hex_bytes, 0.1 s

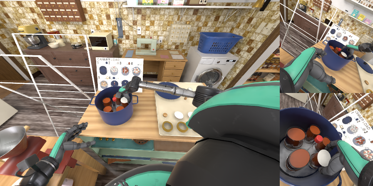R -102 491 460, 3 100 4, -71 -1 71, 68, tips 15 5 124, 24 88 125, 6 88 125, -10 40 66, -22 39 59. L -232 425 185, 68 47 56, 63 1 -77, 90, tips 15 6 124, 21 -99 126, 4 -100 125, -12 -100 122, -28 -100 105. Base. Head -32 42. Camera 599, 0 68 73, 100 -1 0

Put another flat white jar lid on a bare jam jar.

7FA80177380080080049A8008008008008008008008008008008008008008008008008008008008008000FB800800800800800800800800800800800800800800800800800800800800
